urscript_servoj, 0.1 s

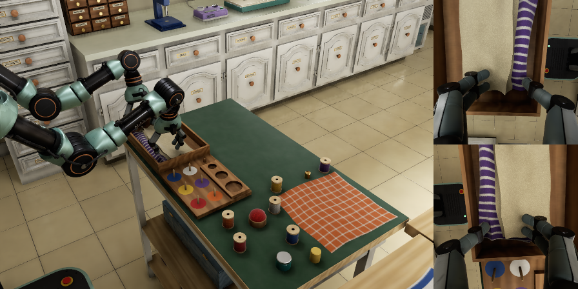R joints 31 -12 81 5 -110 9, 565 -94 61, 1 26 -96, 100 -1 0, 52, tips 0 -36 145, 12 34 147, -12 34 147. L joints 32 -12 79 5 -110 7, 566 92 60, -1 -26 -96, -100 1 0, 53, tips 0 36 146, 12 -34 147, -12 -34 147. Torso joints 724. Base. Camera 105 -1142 827, 44 70 -56, 84 -54 -2
servoj([0.5393, -0.2062, 1.4054, 0.0933, -1.9168, 0.1509]) # right
rq_move(149) # right
set_thumb([0.000, -0.036, 0.145]) # right
set_index([0.012, 0.034, 0.147]) # right
set_middle([-0.012, 0.034, 0.147]) # right
servoj([0.5499, -0.2066, 1.3860, 0.0959, -1.9182, 0.1303]) # left
rq_move(149) # left
set_thumb([0.000, 0.036, 0.146]) # left
set_index([0.012, -0.034, 0.147]) # left
set_middle([-0.012, -0.034, 0.147]) # left
set_torso([0.724])
set_base([0.000, 0.000, 0.0000])

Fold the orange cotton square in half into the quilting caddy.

servoj([0.5676, -0.2125, 1.3995, 0.0700, -1.9427, 0.1532]) # right
rq_move(144) # right
set_thumb([0.000, -0.037, 0.145]) # right
set_index([0.012, 0.035, 0.147]) # right
set_middle([-0.012, 0.035, 0.147]) # right
servoj([0.5788, -0.2166, 1.3789, 0.0704, -1.9388, 0.1330]) # left
rq_move(143) # left
set_thumb([0.000, 0.037, 0.146]) # left
set_index([0.012, -0.036, 0.147]) # left
set_middle([-0.012, -0.035, 0.147]) # left
